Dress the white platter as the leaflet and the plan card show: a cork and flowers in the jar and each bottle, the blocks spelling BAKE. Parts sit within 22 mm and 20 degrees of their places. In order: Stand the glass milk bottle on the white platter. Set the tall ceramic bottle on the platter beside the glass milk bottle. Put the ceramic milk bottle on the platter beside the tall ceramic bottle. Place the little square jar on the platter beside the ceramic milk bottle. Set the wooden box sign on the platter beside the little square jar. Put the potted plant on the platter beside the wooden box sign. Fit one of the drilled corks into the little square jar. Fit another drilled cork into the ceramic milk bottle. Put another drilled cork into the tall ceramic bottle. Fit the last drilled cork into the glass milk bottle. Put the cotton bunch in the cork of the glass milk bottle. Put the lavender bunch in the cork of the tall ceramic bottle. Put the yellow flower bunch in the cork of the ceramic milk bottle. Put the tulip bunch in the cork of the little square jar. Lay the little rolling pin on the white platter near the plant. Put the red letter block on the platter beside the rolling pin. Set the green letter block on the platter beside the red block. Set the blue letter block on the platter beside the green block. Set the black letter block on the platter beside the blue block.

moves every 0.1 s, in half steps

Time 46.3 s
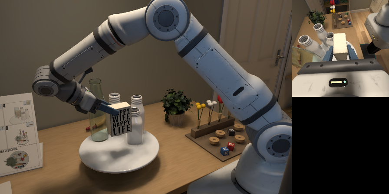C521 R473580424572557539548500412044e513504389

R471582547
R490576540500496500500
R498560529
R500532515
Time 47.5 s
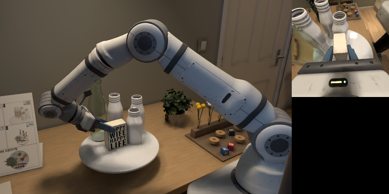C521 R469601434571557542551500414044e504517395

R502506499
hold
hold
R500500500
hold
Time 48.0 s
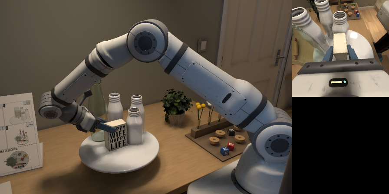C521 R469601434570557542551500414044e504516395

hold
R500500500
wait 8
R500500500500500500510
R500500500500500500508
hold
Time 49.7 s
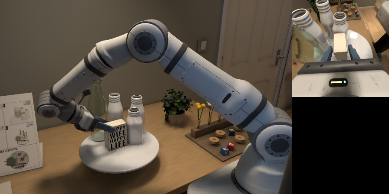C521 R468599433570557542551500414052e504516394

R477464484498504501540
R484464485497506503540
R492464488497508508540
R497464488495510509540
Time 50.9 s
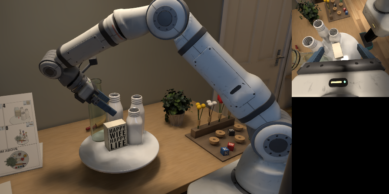C521 R471578431566572523533500406110e516503395

R527476510497512508500
R526476514497512508500
R527480516497512508500
R527482516498512510500
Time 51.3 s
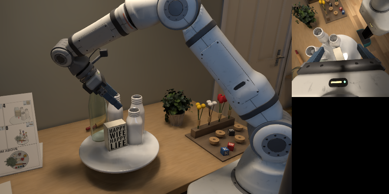C521 R477573433563576515524500403110e522497397

R530482522498512510500
R535480528496514511500
R545482541498522514500
R556480555498528519500
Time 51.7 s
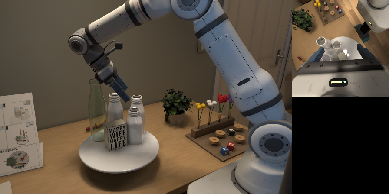C521 R486569441556582506511500401110e531492401

R562484568499532522500
R564488576501534522500
R562494582501536522500
R561498584503538521500
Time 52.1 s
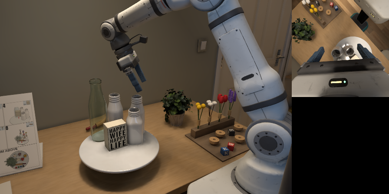C521 R499567457542591493484499401110e544487407

R559502585505538520500
R557504586507538519500
R556506589508540518500
R555506589508542518500
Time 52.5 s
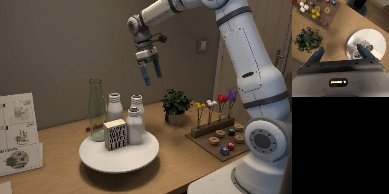C521 R512568476525596487456500410110e552486414

R555510589509542516500
R555512591511542515500
R555514591512544512500
R557516590512546512500
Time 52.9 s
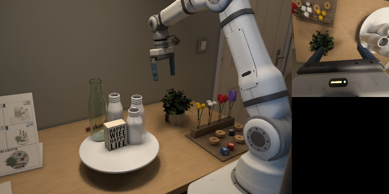C521 R523571496511599489429500429110e559488423

R556520589513546509500
R558526588515546509500
R553538581514546507500
R548548570511544506500
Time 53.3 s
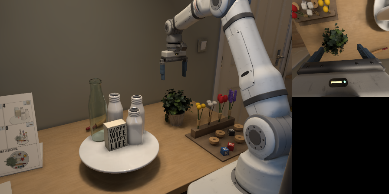C521 R535578514502600496409500458110e564492432

R533554547511536504500
R517552523508526503500
R505532506504514500500
R501512502
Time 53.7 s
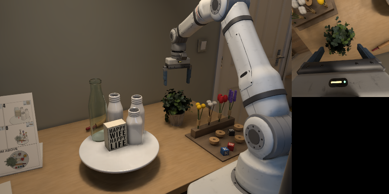C521 R539587519500600500404500474110e566495437

hold
hold
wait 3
R497526503
R494552507500498500500
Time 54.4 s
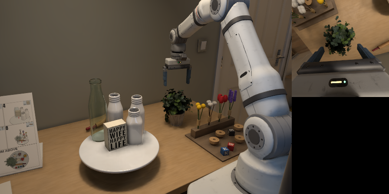C521 R539588519500600500404500473110e565496438

R496562506500496500500
R500556504
R500544500
R500532500
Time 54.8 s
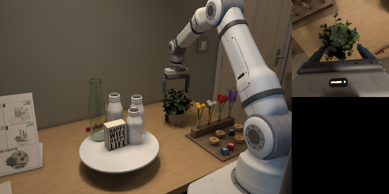C521 R538601521500600500404500471110e564500442

R500518500
hold
hold
hold
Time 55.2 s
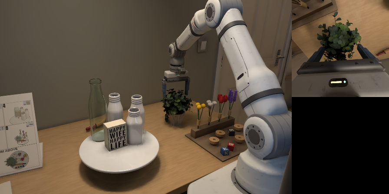C521 R538603521500600500404500472110e564501443

R500498500500500500460
R500498500500500500460
R500498500500500500460
R500500500500500500460
R500500500500500500463
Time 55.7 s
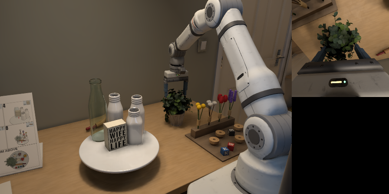C521 R538603521500600500404500472087e564501443

hold
hold
R499500498
R499496498
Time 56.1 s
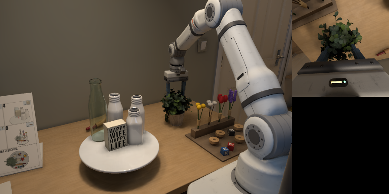C521 R538603521500600500404500472070e564501443

R499478498
R499454498500502500500
R499424489500510500500
R497406475501518502500
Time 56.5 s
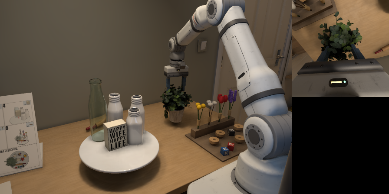C521 R538594520500600499403500474069e564498440

R493400457503522501500
R489404443502524499500
R486410432500524500500
R483416424500524500500
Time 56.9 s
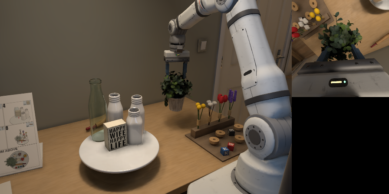C521 R536574508500600500400500492069e567488425

R479422417500524500500
R478428413500524500500
R474434411500524500500
R471438410500524500500
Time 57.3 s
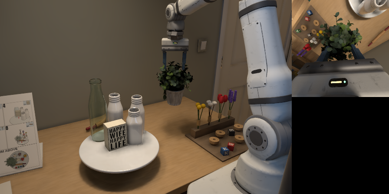C521 R531559490500600501400500510069e570479408

R466442408500524500500
R464446407498526501500
R459450407498526501500
R455454406500526500500
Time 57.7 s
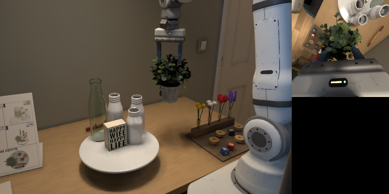C521 R523548470500600500404500528069e574475393

R449458404500524500500
R446464406500524500500
R438470410500526500500
R431474413500526500500
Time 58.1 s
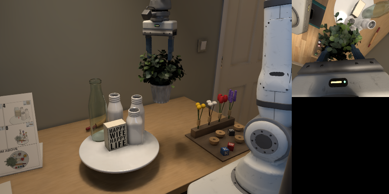C521 R512540450501600500411501546069e577474385

R424482416499526503500
R421488420499526503500
R415496425500526500500
R407506433500526500500
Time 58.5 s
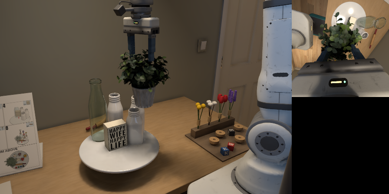C521 R495537433500600500422500562069e573474384

R402516440500528500500
R401524447498528501500
R400534456498526501500
R399542463501526502500
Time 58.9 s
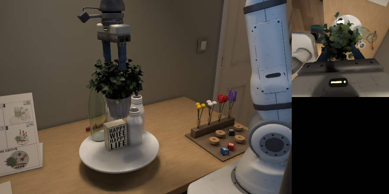C521 R475542421501600500436501577069e560477387

R402552468501528502500
R405560476500528500500
R413570483500528500500
R421580490500528500500
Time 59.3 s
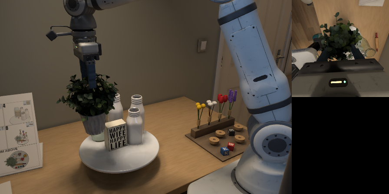C521 R455555416500600500453500588069e543483390

R440590499500528500500
R463596510500526500500
R489582518498522501500
R507560521498516501500
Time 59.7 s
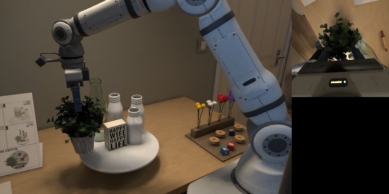C521 R446574417500600500471500596069e532490393

R509530516500508500500
R504510505
hold
hold
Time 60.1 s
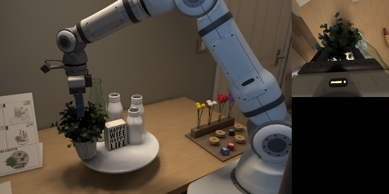C521 R447578419500600500474500597069e531490394

hold
R508508507
R516516515
R516520515
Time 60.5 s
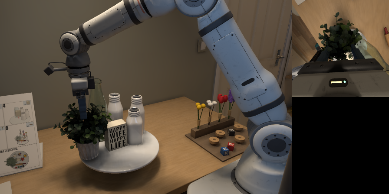C521 R449580421500600500474500597069e532490394

R509518509
R503512503
hold
hold
hold
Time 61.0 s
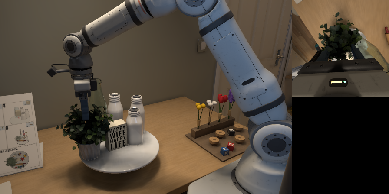C521 R450581422500600499474501597069e532490395

R500498500500500500500
hold
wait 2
R500500500500500500540
R500500500500500500540
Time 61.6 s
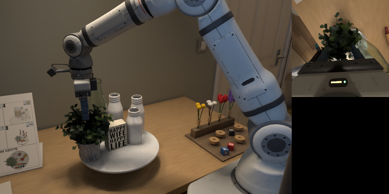C521 R450582422500600499474501597069e532490395

R500500500500500500540
R500500500500500500538
hold
hold
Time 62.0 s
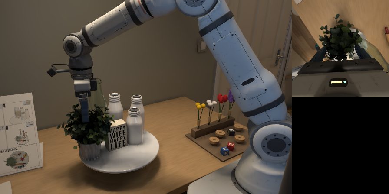C521 R450582422500600499474501597099e532490395

hold
hold
hold
R500484500502500499500
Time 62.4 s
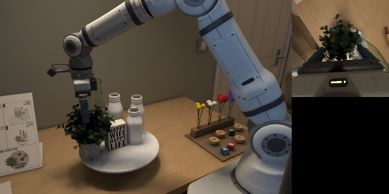C521 R450582422500600499474501597110e532490395

R500464500
R499446498
R502436499500500500460
R510432502500502500460
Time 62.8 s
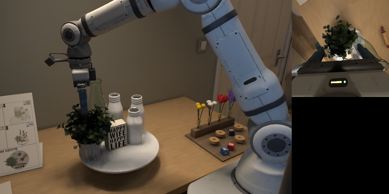C521 R450571422500600500474500597110e535488394

R524434509499502498460
R550442519501504497500
R580456529501504497460
R599474533500504496500
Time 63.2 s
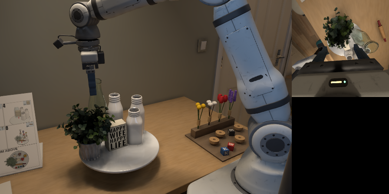C521 R460559425501600500476500597083e545483393

R609492536500504496500
R608510534502504495500
R608520534502504495500
R605526533502504495500
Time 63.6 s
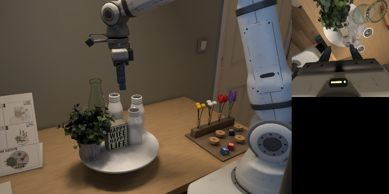C521 R483560433504600501480500598061e560477390

R604532534502504495500
R603536532501504493500
R603540532501504493500
R601542533501504493500
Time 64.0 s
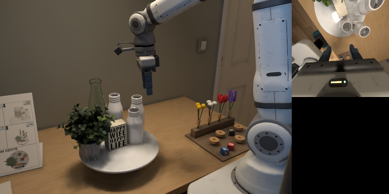C521 R506568440507600501483500598061e570475388

R600544531501504493500
R600544531501504493500
R600546531502506495500
R600546531502506495500
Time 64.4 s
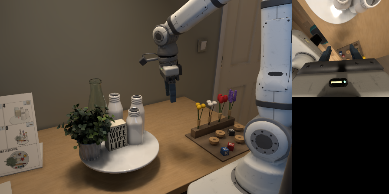C521 R527578446511599501486500599061e576474386

R600546531501504493500
R598548532500504491500
R597548534502504490500
R597548534503504492500
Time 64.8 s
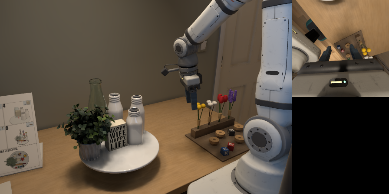C521 R548588453517599501490500599061e577474389

R599548533501504493500
R599548533500504491500
R598548536502504490500
R597550534502504490500
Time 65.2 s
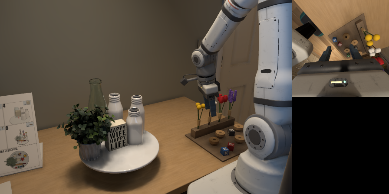C521 R570599460522598501493500600061e578476397

R597550534502504490500
R596552537502504490500
R594554536502504490500
R588560534502504490500
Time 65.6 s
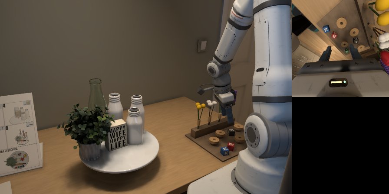C521 R590610467528596501496500600061e581480411

R583568532502504490500
R566568523500502491500
R542560514501502493500
R519538507
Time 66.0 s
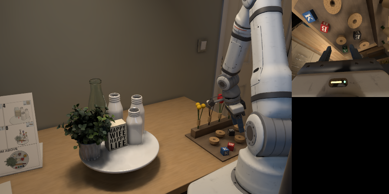C521 R605624472533594500499500600061e585487427

R506516504
hold
hold
hold
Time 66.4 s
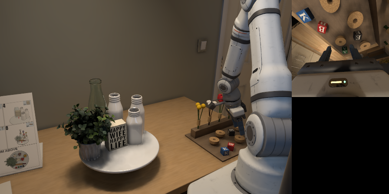C521 R605626472534594501499500600061e585488429

R503516501
R505532502
R508542503
R508540503
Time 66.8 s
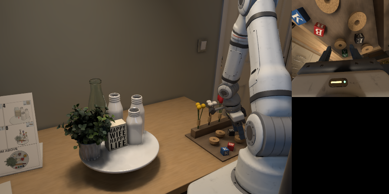C521 R607633473534594501499500600061e586492434

R507532501
R504524500
R502512499
hold
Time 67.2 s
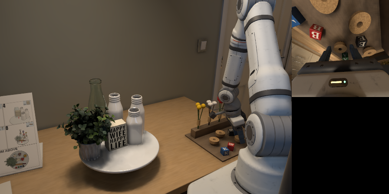C521 R608637473534594501499500600061e587495439

R500500500
hold
R500500500500500500474
hold
hold
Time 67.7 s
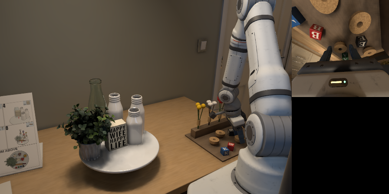C521 R608637473534594501499500600052e587495439

hold
hold
hold
R500496500
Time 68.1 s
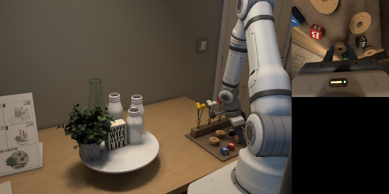C521 R608637473534594501499500600042e587495439

R500478500500500500492
R499456498500498500500
R487434495500494500500
R471418489499488503500
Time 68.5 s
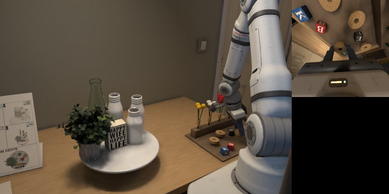C521 R605626472534594502495499600042e586489431

R450416481499486503500
R434420476499484503500
R422426474499484503500
R416430475498484505500
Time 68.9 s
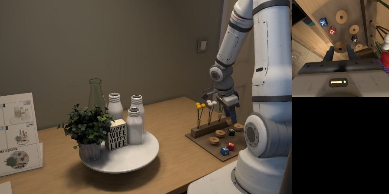C521 R591609467531595506483499599042e581480411

R413434474498482505500
R411436475499482503500
R409438476498484501500
R407440479499484503500
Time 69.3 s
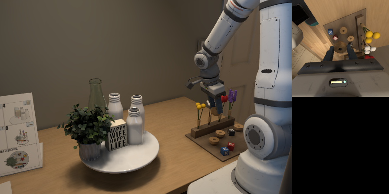C521 R571595462529595509471500596042e578475395

R408440481499484503500
R408440481498484501500
R406440482498484501500
R405440485500484500500
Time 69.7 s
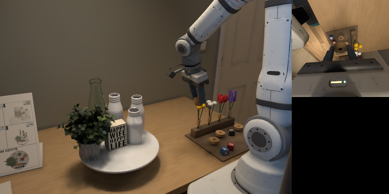C521 R551582457527596512459500591042e578474387

R405442485500482500500
R405444485500482500500
R401446486500484500500
R398450485500484500500
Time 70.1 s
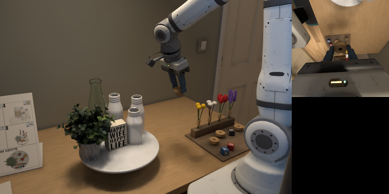C521 R531570454526595516448500585042e576474385

R398456483502484499500
R395462482502484499500
R392472481501482497500
R391486480501482497500
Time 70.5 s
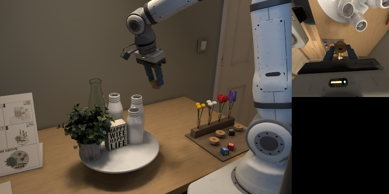C521 R508562449525595520437500578042e568475389

R395508478502484499500
R406528477502484499500
R433542485502486499500
R463546491502492499500
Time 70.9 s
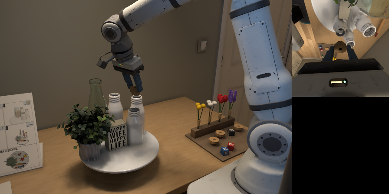C521 R491569445524594524429500570042e555479392

R487530495
R497510499501498502500
hold
hold
